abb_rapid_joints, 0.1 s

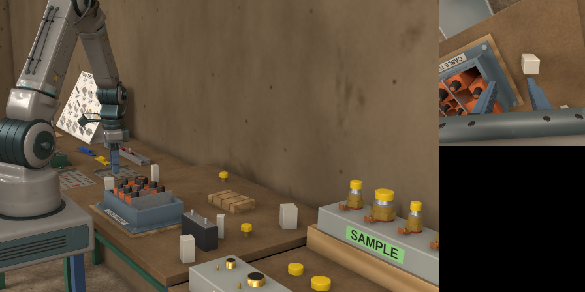R joints -30 26 10 123 -9 31 64, 387 254 108, 1 0 -100, 31 95 0, 48. Torso joints 575. Base. Camera -294 -1347 629, 53 81 -26, 84 -55 1
MoveAbsJ [-29.7,25.9,9.7,123.1,-8.7,31.2,63.7], vmax, fine, tool0;
g_MoveTo 48.4;
Set_torso [574.5];
Set_base [0.0,0.0,0.0];

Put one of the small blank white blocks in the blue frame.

MoveAbsJ [-35.1,29.5,7.7,119.4,-6.9,31.0,70.7], vmax, fine, tool0;
